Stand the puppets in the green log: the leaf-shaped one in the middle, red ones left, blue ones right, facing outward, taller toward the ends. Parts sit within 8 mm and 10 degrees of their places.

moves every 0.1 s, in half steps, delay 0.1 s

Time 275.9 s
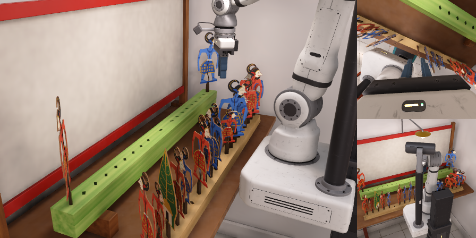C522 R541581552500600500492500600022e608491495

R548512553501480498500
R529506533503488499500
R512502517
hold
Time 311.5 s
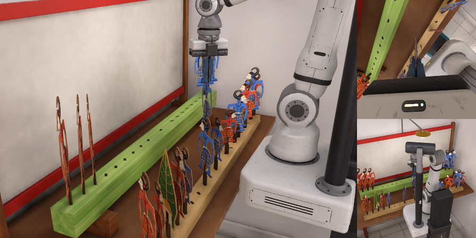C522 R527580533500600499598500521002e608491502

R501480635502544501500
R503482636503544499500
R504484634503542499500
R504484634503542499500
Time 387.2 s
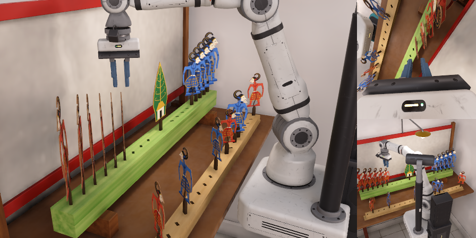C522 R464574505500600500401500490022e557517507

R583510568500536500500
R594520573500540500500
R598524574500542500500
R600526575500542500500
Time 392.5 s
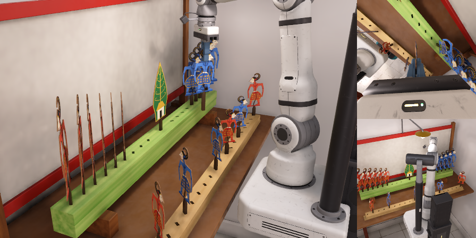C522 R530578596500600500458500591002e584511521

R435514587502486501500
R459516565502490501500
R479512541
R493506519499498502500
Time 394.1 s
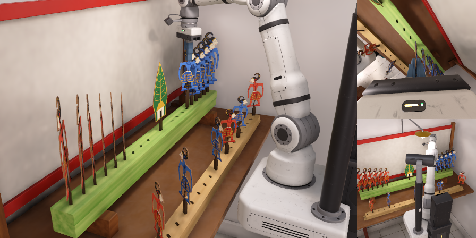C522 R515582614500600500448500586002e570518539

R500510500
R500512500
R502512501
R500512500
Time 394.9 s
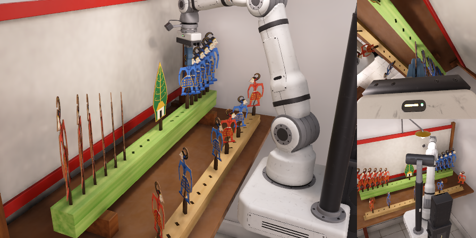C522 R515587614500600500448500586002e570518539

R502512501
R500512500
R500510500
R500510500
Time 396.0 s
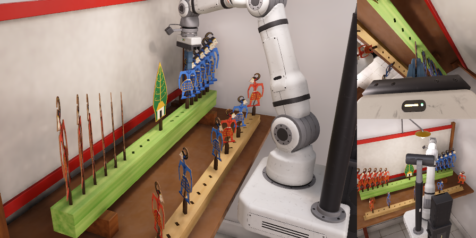C522 R515590614500600500448500586002e570518540

hold
hold
hold
hold
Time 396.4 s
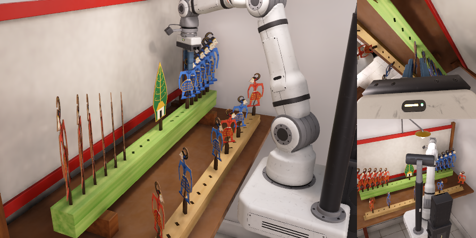C522 R515590614500600500448500586021e570518540

hold
hold
hold
hold
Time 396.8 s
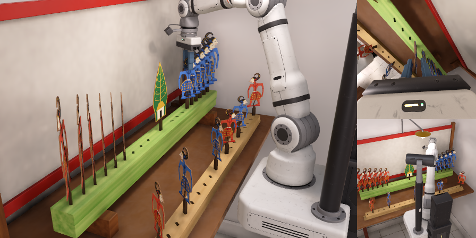C522 R515590614500600500448500586022e570518540

hold
hold
R500484500
R500464500
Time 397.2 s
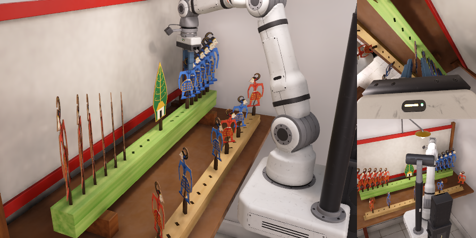C522 R515590614500600500448500586022e570518540

R497442496
R492430494
R493430490
R503442493500502500500
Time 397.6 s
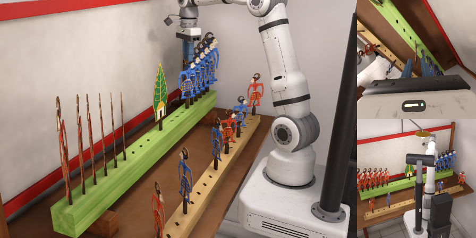C522 R514580614500600500448500586022e570518539

R532462502500504500500
R565482517500506500500
R596502531500508500500
R613520542500510500500
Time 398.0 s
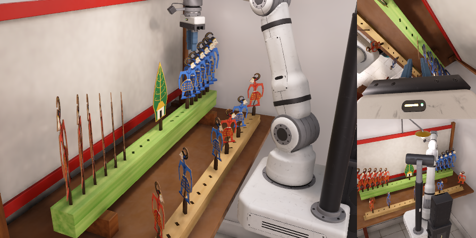C522 R518571613500600500450500587022e573516537

R619532549500510500500
R616542554500510500500
R612548557500512500500
R611550561501512498500
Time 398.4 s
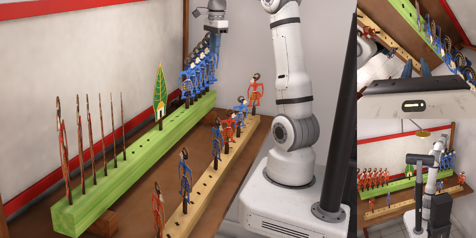C522 R545577624500600500457500590022e581515538

R611552561501510498500
R608552561501510498500
R608554561500510500500
R605554562503510499500
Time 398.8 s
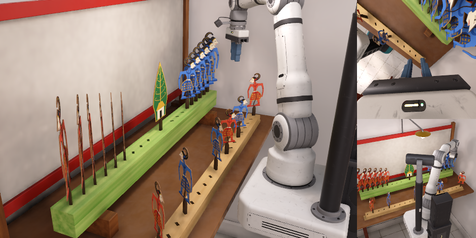C522 R568588636500600500464500593022e586517545

R599550557503510499500
R587544550501508498500
R563532536501506498500
R540520523
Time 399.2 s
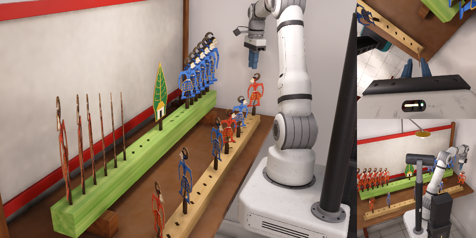C522 R589598648500600500471500596022e592522556

R517508510500502500500
hold
hold
hold
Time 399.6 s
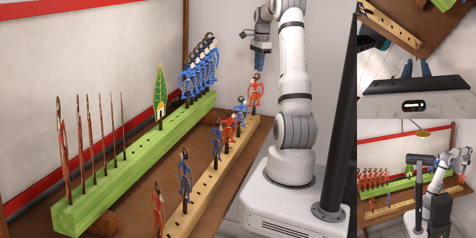C522 R595601651500600500473500596022e594524560

hold
hold
R499526497
R499554497
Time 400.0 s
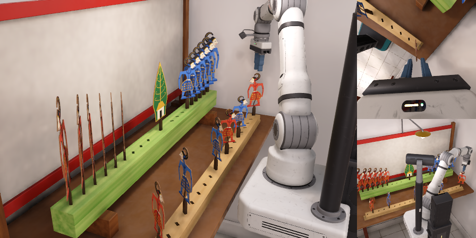C522 R595602651500600500473500596022e593524560

R500568500
R501564503
R500540500
hold
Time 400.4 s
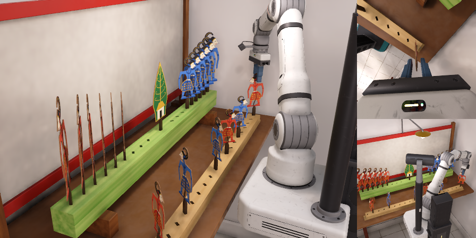C522 R595615651500600500473500596022e593526562

hold
hold
R502500501501500498478
hold
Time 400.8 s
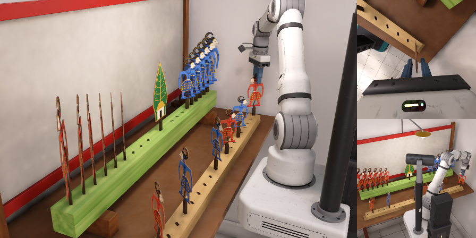C522 R594615651500600500473500596022e593526563

hold
hold
hold
hold
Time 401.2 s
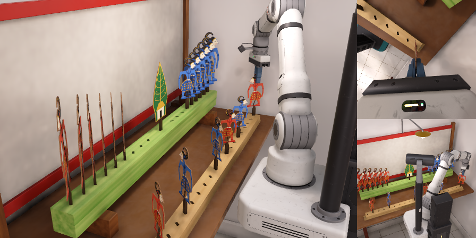C522 R595615651500600500473500596002e593526562

R500496500
R500484500
R498468499
R500440500
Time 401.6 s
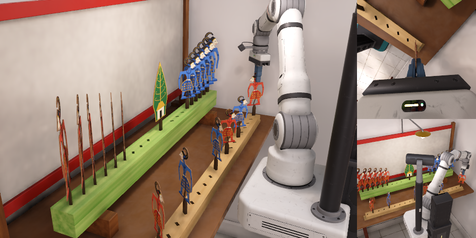C522 R595614651500600500473500596002e593526562

R498420499
R484418482499494502500
R466432460499488502500
R444450432500482500500
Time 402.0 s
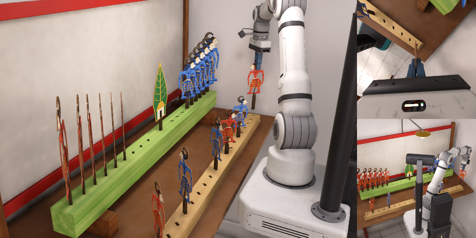C522 R592598648500600500470500595002e593523558

R426466413500476500500
R418478402500472500500
R414482400500470500500
R415486399497470501500
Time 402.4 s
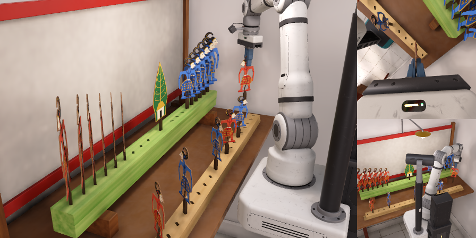C522 R577591630500600501454499589002e589516541

R413488398497470501500
R413488398499470502500
R412488399500470500500
R415488399499470502500
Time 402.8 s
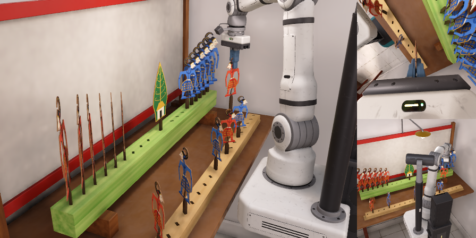C522 R561589612500600501437500578002e588511524

R414488400497470501500
R413488398497470501500
R412488399499470502500
R413488398499470502500
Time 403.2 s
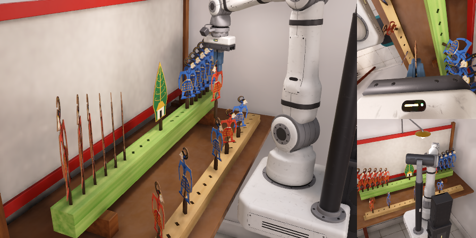C522 R540586588500600501420500560002e591510512

R413488398497472501500
R412490399497472501500
R411488401499470502500
R412488399499470502500
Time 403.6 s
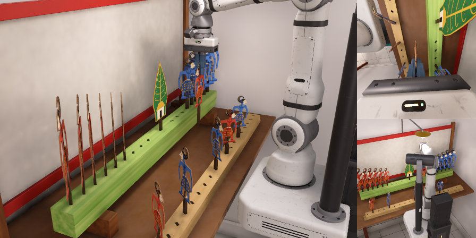C522 R522583567500600501409500542002e593510508

R411488397498470499500
R410488399498470499500
R408490400497470501500
R407492401497470501500
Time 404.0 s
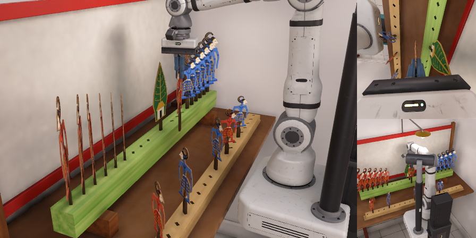C522 R503581545501600501402500521002e590510510

R403494404499470502500
R398498411499468502500
R395502418497468501500
R400510431497472501500
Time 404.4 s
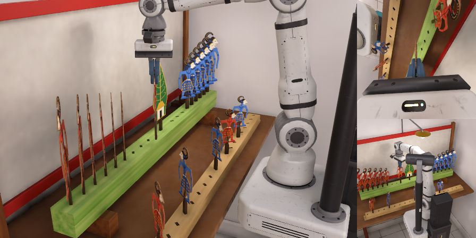C522 R483580526500600501400500498002e577511511

R412516443499476502500
R437514460499482502500
R461510475500488500500
R480506491
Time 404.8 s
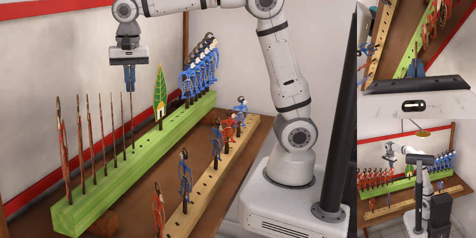C522 R468582516500600500401500483002e561515510

hold
R500500500499500502500
hold
R500500500
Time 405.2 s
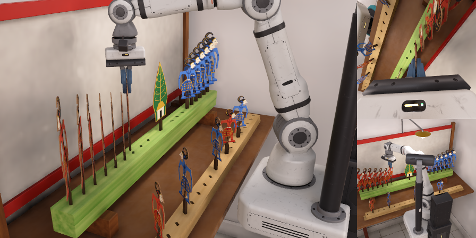C522 R466583515500600500402500481002e558516510

R500500500
R505500498
R510502498
R511502496
R510502498
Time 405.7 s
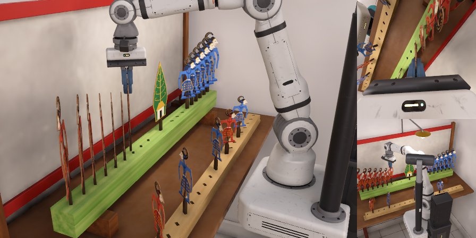C522 R466583514499600500402500481002e560516510

R507504499
R503508499
R500510500
R500512500
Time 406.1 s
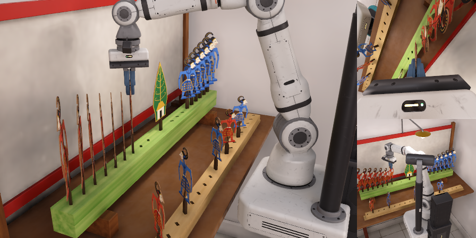C522 R468584514499600500402499481002e561515509

R500512500
R500512500
R500510500
R500510500
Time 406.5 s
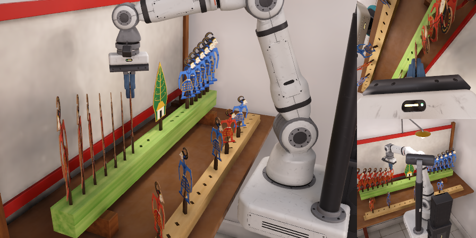C522 R468587514500600500402500481002e560516509

R500510500
R500512500
R500512500
R500512500
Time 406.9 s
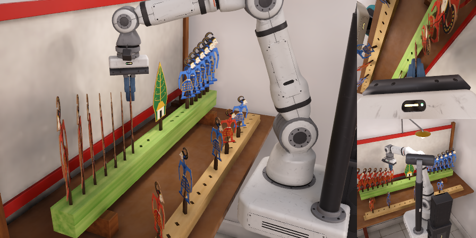C522 R468589514500600500402500481002e560516510

R500510500
R500510500
R500510500
R500510500
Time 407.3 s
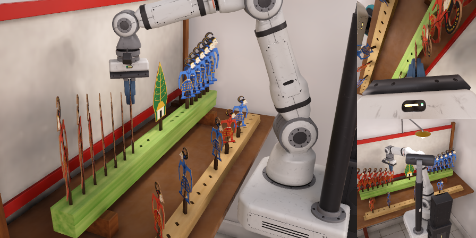C522 R468592514500600500402500481002e560516510

R500508500
hold
hold
R500500500
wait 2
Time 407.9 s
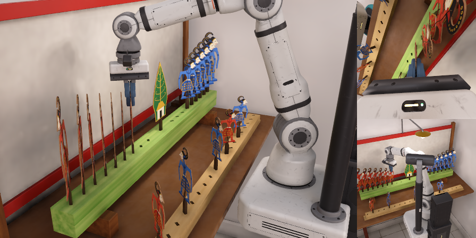C522 R468593514500600500402500481002e559516510

hold
R500500500500500500520
hold
hold
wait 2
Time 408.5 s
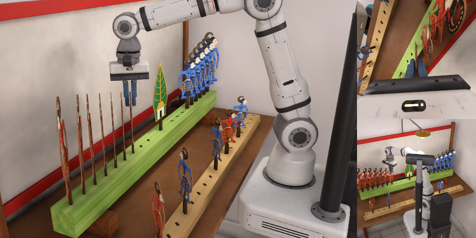C522 R468593514500600500402500481013e559516510

hold
hold
hold
hold
